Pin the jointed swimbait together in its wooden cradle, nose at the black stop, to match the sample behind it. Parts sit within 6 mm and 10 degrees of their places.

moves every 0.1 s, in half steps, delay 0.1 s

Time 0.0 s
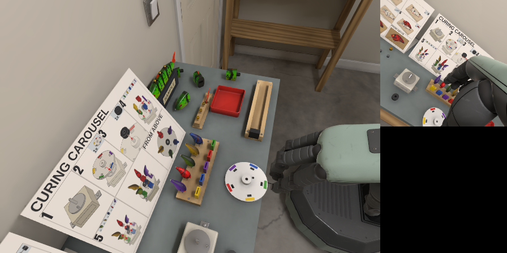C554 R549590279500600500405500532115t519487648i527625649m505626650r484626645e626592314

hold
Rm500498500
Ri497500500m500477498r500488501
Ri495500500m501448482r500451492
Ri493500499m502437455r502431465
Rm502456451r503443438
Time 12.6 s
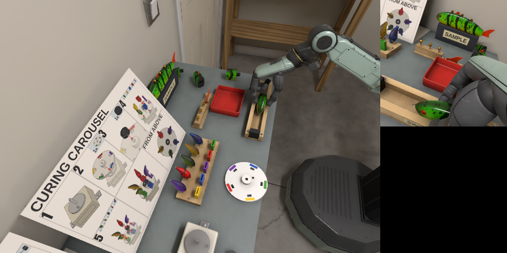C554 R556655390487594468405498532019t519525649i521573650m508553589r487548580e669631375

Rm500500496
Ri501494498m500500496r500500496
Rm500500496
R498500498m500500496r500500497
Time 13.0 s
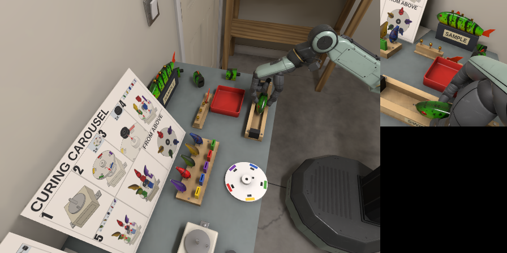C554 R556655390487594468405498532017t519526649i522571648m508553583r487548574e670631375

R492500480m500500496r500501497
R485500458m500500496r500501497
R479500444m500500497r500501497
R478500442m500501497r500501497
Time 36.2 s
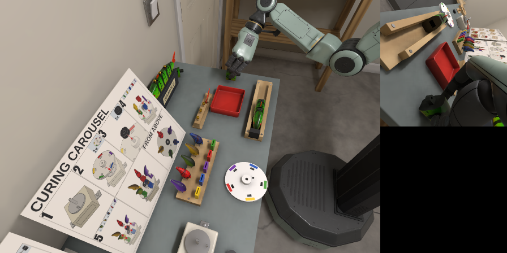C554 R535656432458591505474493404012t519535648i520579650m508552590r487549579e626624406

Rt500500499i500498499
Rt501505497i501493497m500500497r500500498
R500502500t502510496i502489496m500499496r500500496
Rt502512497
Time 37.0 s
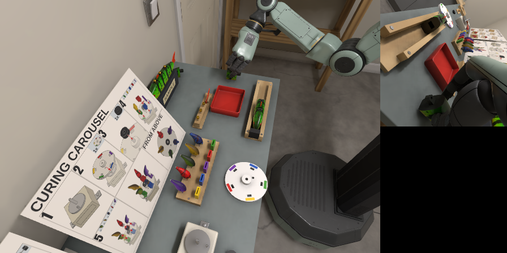C554 R535654432458591505474493404010t520535648i521577650m508552583r487549574e626624406

R515470477500520500500m500500496r500501497
R517484469500528500500
R520492465500534500500m500501497r500501497
R519496467500534500500
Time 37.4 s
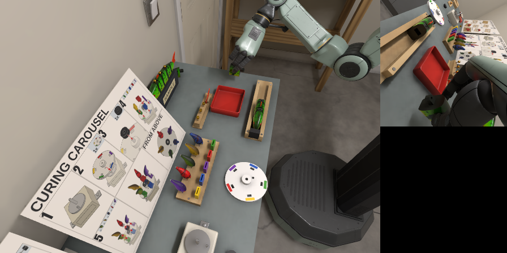C554 R538647428459591511461494408010t520535648i521577650m509552579r487550570e630627401

R518496471500534500500
R516496473500534500500m500501499r500501499
R516496473500534502500
R514498472500534502500
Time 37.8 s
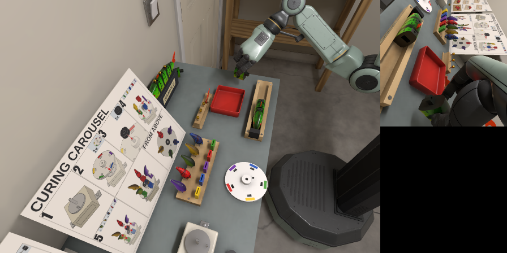C554 R543646421465591523435494424011t520535648i521577650m509553576r487551568e643631388

R514498474500534500500
R514496474500534500500
R513496476500534500500
R513498476500534500500
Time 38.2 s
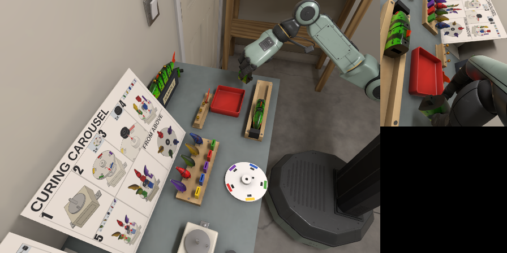C554 R546645416472591531417494444011t520535648i521577650m509554576r487551568e652633381

R513498476500534502500
R514496474502534502500
R514496474502534500500
R513496476500534500500
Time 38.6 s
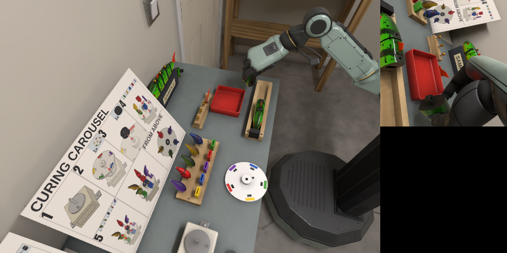C554 R549644411480591537407493465011t520535648i521577650m509554576r487551568e658633378

R513496476500534500500
R514496474500534500500
R516496475500534500500
R516496473500536500500
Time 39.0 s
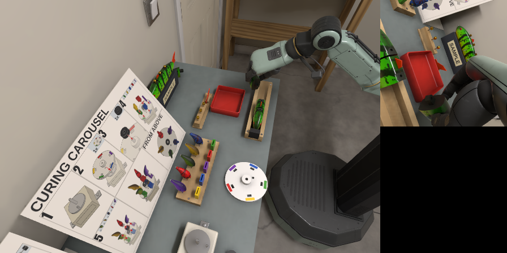C554 R553644406492591542400494494011t520535648i521577650m509554576r487551568e663633378

R514496472500536500500
R515496470500534500500
R517498469500532500500
R516508475500524500500
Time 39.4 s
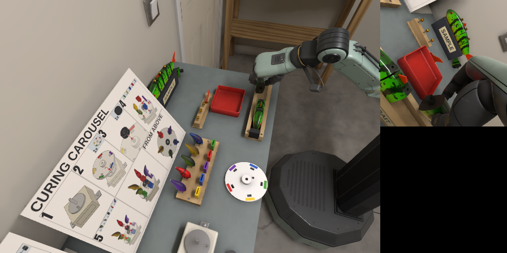C554 R557643399502590543403493521011t520535648i521577650m509554576r487551568e661633378

R512518482500516500500
hold
R500504498
hold
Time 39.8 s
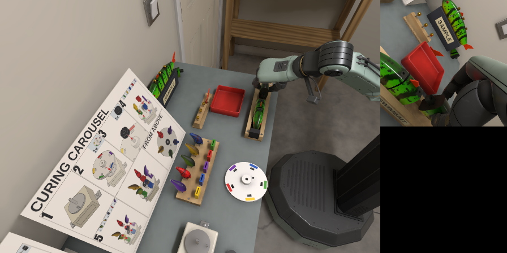C554 R559645396506590542405492531011t520535648i521577650m509554576r487551568e661633379

R500500500500500498500
hold
hold
R500518502500504500500
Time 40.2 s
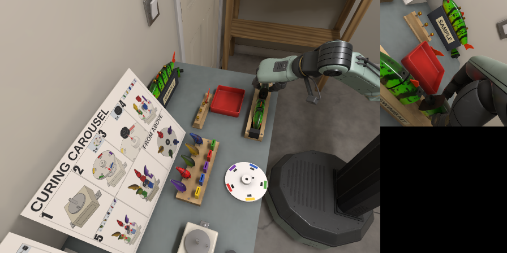C554 R559645396507590542405493531011t520535648i521577650m509554576r487551568e660633379

R500536502502506498500
R500540500
R499534496
R498518489
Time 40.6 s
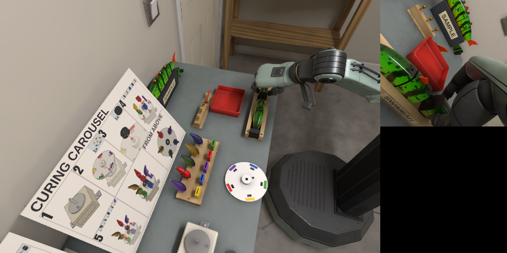C554 R559651396509590543406493533011t520535648i521577650m509554576r487551568e662633379

R494504480
R493500476
R493500476
R495500487t502512497i501489497
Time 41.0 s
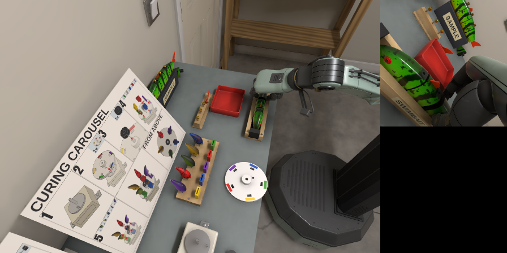C554 R558654392509590543406493533011t520535648i521577650m509554576r487551568e661633379

R499500496
hold
hold
Rt503509498i501492498
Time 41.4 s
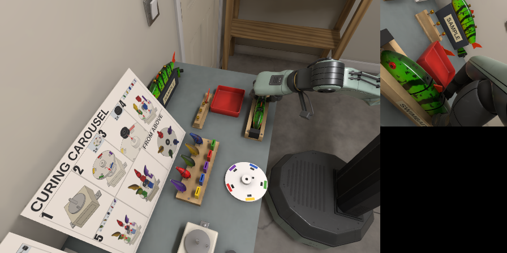C554 R558654391509590543406493533011t519535648i521577650m509554576r487551568e660633379

Rt501503499i500497499
Rt500499500i500501500
hold
Rt500499500
Ri500501500
Rt501497500i500503500
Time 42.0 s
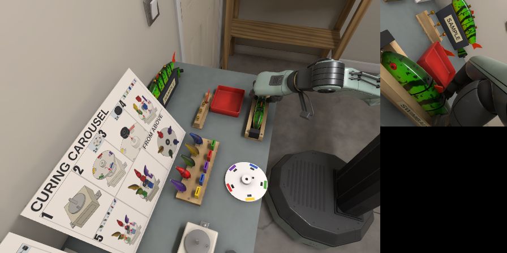C554 R557654391509590543406493533014t518533648i520579650m509554576r487551568e660633379

Rt501496500i500504500
Rt500497500m500500501r500499501
Rt500499500m500499506r500498506
R500496500m500498509r500497508
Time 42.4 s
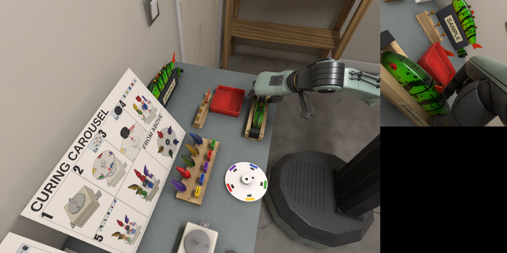C554 R557654391509590543406493533019t519530648i520583650m509553578r487550570e660633379

R500474502i499500500m499499509r500498508
R497450503t500499501m499500507r500500506
R483444513502492500500m500500503
R468452524504480499500m500501502r500500502
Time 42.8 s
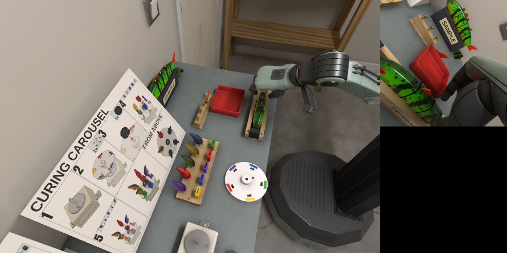C554 R556645392507590544405493531020t519529649i520583650m508552588r487549579e656633378

R458468532505472497500m500501502
R454482535504468499500
R456490533506466499500
R458490532506464499500
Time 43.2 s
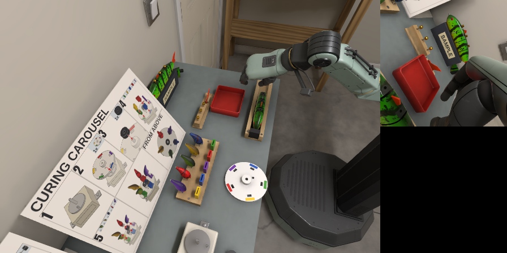C554 R547640399500588547401494511020t519529649i520583650m508552589r487548579e652633378

R461492530506462501500
R463492529506464501500
R465492529506464501500
R465492527506464501500
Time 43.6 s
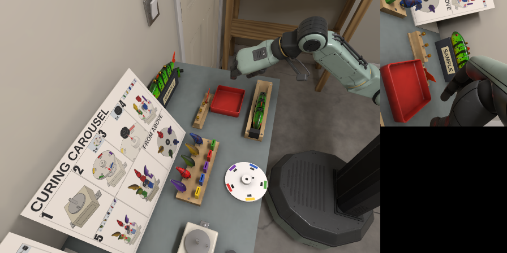C554 R538638405487586550402495483020t519529649i520583650m508552590r487548579e648632379

R465492527505464503500
R467492528505464503500
R469494528505464503500
R467492528505464503500
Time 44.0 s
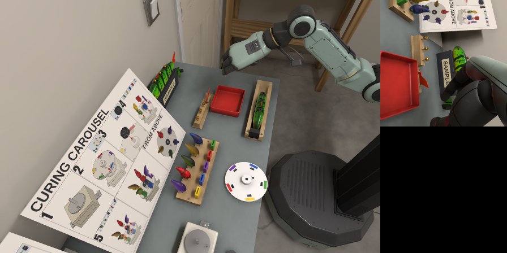C554 R529636412470583547412495452020t519529649i520583650m508552590r487548579e642632383

R467492528505464503500
R467492528505464503500
R469494528505466503500
R469494528503466503500
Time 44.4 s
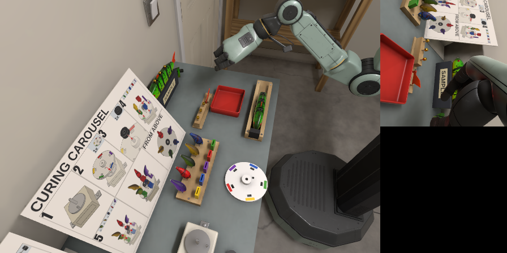C554 R522634417457580541426496432020t519529649i520583650m508552590r487548579e635630387

R467492528503464505500
R467492530503464505500
R467492532503464505500
R465492531503464505500
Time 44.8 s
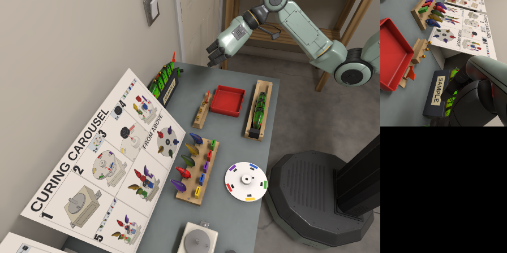C554 R513632424443577528451496413020t519529649i520583650m508552590r487548579e623625398

R462492533503466505500
R462492533503466505500
R460492534503464505500
R458490536503464505500
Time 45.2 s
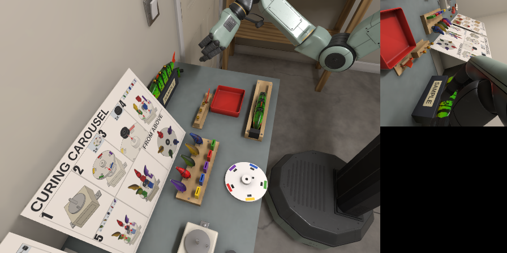C554 R504631431434574513477497403020t519529649i520583650m508552590r487548579e612616409

R458490536501468504500
R458490534501470504500
R460490534501472504500
R462490533501478504500
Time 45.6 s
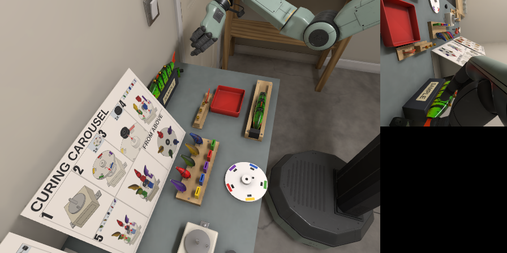C554 R495628438430572497501497400020t519529649i520583650m508552590r487548579e599602421

R473492523500484502500
hold
hold
R500500498502502500500
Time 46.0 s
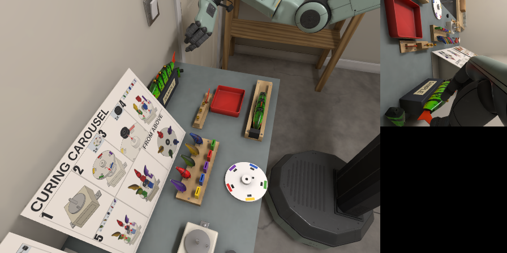C554 R491628441430571491509497400020t519529649i520583650m508552590r487548579e594595426

hold
R500500500
R500504500
R500518500e500516500
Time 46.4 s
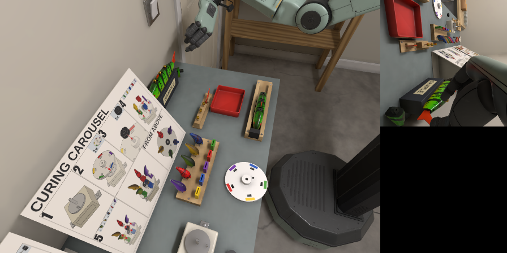C554 R491628441430571493508497400020t519529649i520583650m508552590r487548579e594595425

R500534500e500532500
R500546500e500542500
R500548500e500542500
R500544500e500540500
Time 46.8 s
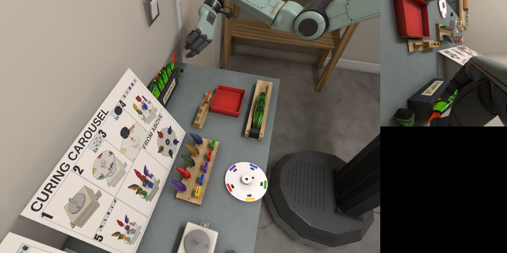C554 R491637441430571492508497400020t519529649i520583650m508552590r487548579e594603425

R500538500e500538500
R500532500e500538502
R500518500e500532502
hold
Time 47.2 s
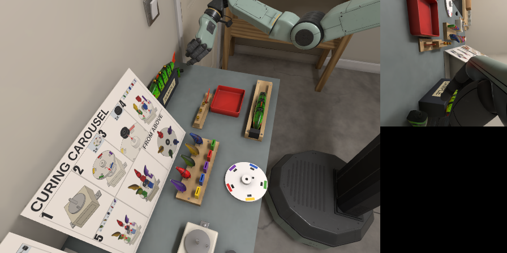C554 R491644441430571493508497400020t519529649i520583650m508552590r487548579e594612425

hold
hold
hold
R498504500
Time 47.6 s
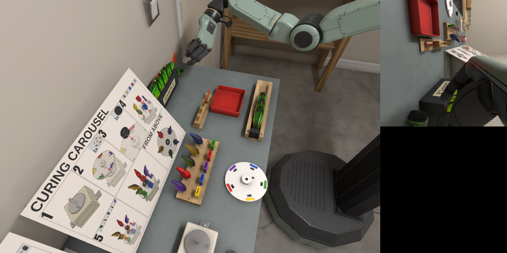C554 R491644441430571493508497400020t519529649i520583650m508552590r487548579e594612425

R486516499
R474530498
R469534500
R469532500
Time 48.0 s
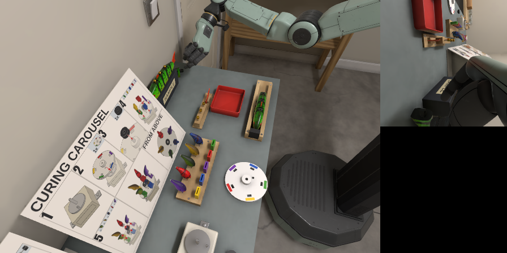C554 R486649441430571492508497400020t519529649i520583650m508552590r487548579e590608426

R472526498
R474526496
R474526496
R478522497
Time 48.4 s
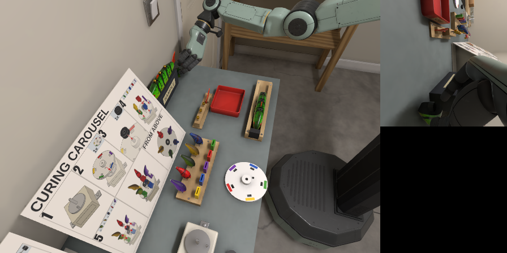C554 R481655440430571492508497400020t519529649i520583650m508552590r487548579e586601427

R488512499
hold
hold
hold
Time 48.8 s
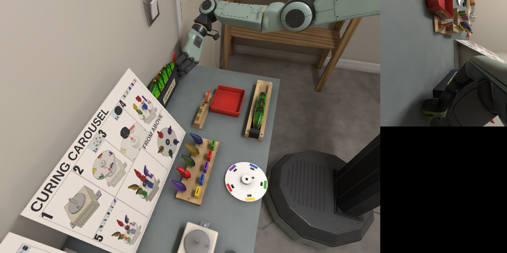C554 R479657440430571492508497400020t519529649i520583650m508552590r487548579e582595428

Rt500504500i500498500
Rt501507500i501494500
Rt500510500i501491500
R500500500t500510499i501490500
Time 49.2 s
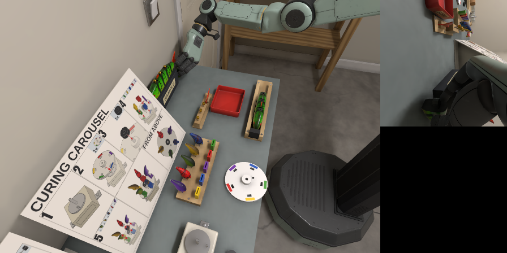C554 R479657440430571493508497400013t519534649i520579650m508552590r487548579e583595428

Rt500506500i501495500
Rt501503499i501496499
Rt501508497i501492497m500500497r500500498
Rt502513496i502487496m500499496r500500496
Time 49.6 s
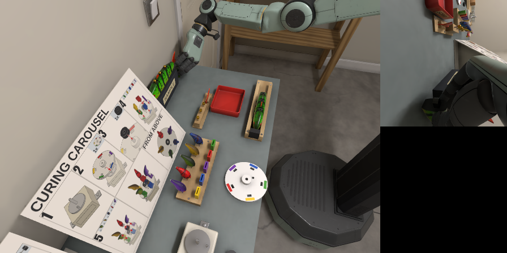C554 R479657440430571493508497400008t519537649i521575650m508553589r487548579e582595428

R502498500
R512492503t501514496i502487496m500500496r500500496
R522484503m500500496r500500497
R530480502m500500496r500500497
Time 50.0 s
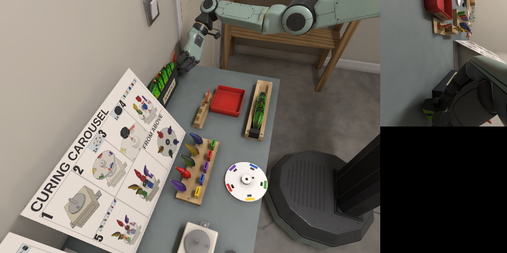C554 R481655441430571493508498400007t519538649i521575650m508552584r487548574e586601427

R540478503m500500496r500501497
R549480500
R549482498500502500500m500500496r500501497
R542484495500510500500
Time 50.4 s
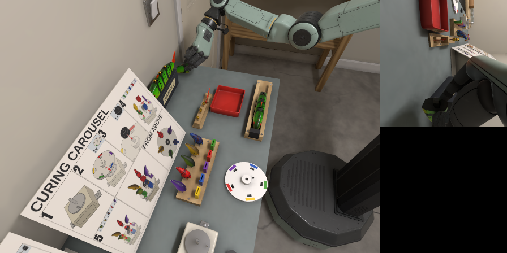C554 R490651441430571493507498400007t519538649i521575650m508552580r487549571e592610425

R535488489498518500500m500501497r500501498
R534492485498524500500
R534492483500526502500t502513496m500501499r500502499
R535492479500530502500
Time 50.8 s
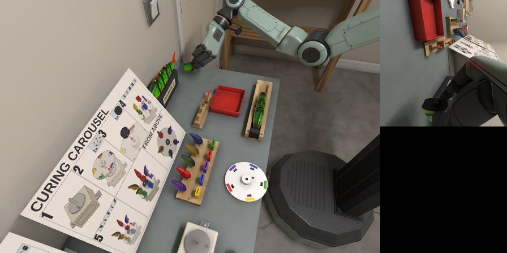C554 R499648439430571506490498401007t519538649i521575650m508553576r487551568e605626417

R540492476500534500500
R542492474500534500500
R542492474500536500500
R542492474500536502500
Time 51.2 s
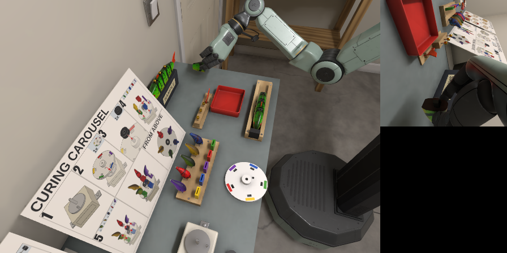C554 R507646435433571522467498406007t520538648i521575650m508554576r487552568e615635408

R542490474500536502500
R542492474500536500500
R542494474500536500500
R542494474500536500500
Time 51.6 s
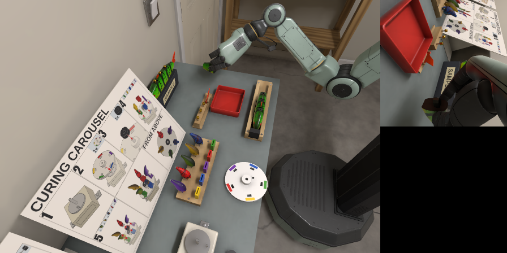C554 R518644429443571542439498421007t520538648i521575650m508554576r487552568e630644394

R541494472500536500500
R541494472500536500500
R538496473500536500500
R538498473500536500500
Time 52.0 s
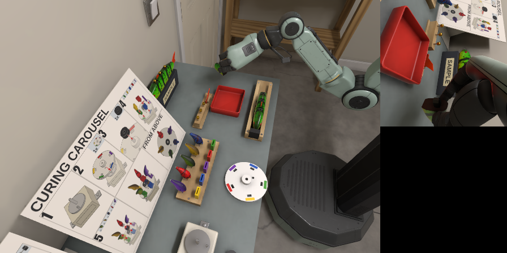C554 R527643424455571554421497438007t520538648i521575650m508554576r487552568e638647387

R538498473502536500500
R538498473502536500500
R536496473500536500500
R536498473500536500500
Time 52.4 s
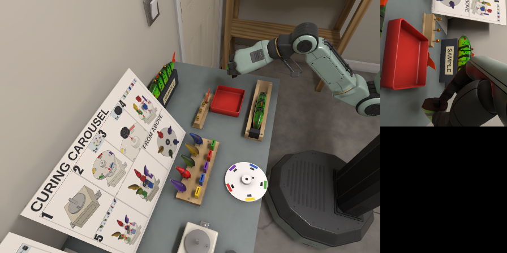C554 R537642418474571565406497466007t520538648i521575650m508554576r487552568e648649380

R538500473500536500500
R538500473500536498500
R536498475500536498500
R536500475500538498500
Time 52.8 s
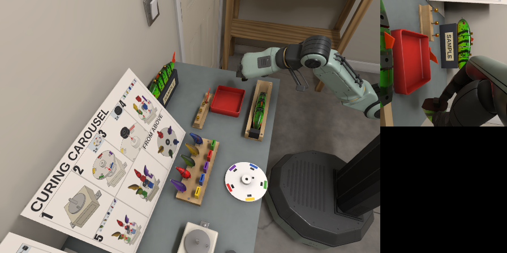C554 R546642412493571570400497493007t520538648i521575650m508554576r487552568e650649378

R536500473500538498500
R536500473500536498500
R536502475500536498500
R535508479500534498500
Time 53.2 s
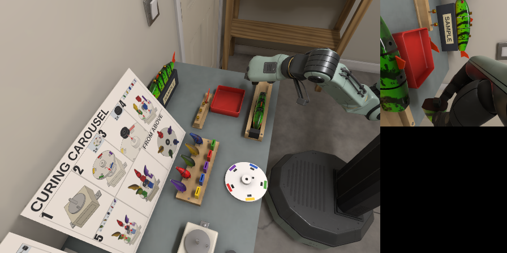C554 R554642407510571570402497517007t520538648i521575650m508554576r487552568e649649377

R532516482500522498500
R527522487498510498500
R518516494
hold
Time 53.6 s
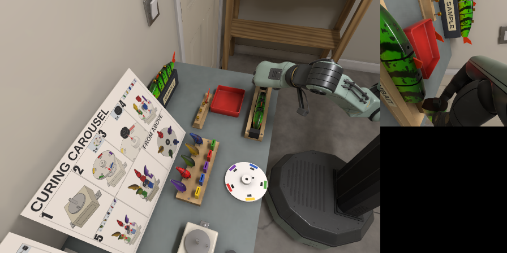C554 R562646404520571568405497531007t520538648i521575650m508554576r487552568e650649376

hold
hold
hold
R502518500504500501500
